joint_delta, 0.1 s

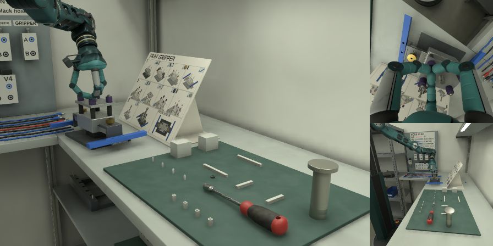R joints -46 55 27 -29 -110 -48, 464 326 147, 0 0 -100, -1 100 0, 5, tips 0 -11 136, 10 6 136, -9 5 136. Torso joints 844. Base. Camera 112 -756 361, 52 81 -26, 84 -54 0

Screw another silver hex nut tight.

R501503491502508499495t500503499i498499498m503498498 B500500500
